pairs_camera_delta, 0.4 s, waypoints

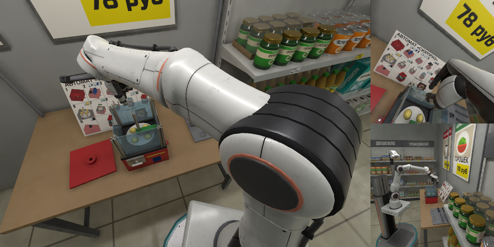R -256 -106 660, -1 59 81, -23 -79 57, 3, tips 21 49 176, 23 83 178, 9 63 103, -14 57 90, -30 56 82. Base. Camera 722, 0 -64 -77

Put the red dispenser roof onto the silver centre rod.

position x=+0 y=+0 z=+0 rotation rx=-0.1 ry=+0.0 rz=+0.0 grip=+3 thumb thumb_x=+0 thumb_y=-3 thumb_z=+1 index index_x=+0 index_y=+5 index_z=+1 middle middle_x=+0 middle_y=-1 middle_z=+5 ring ring_x=+0 ring_y=+0 ring_z=+3 little little_x=+0 little_y=+0 little_z=+2 | base forward=+0 left=+0 turn_left=+0.0
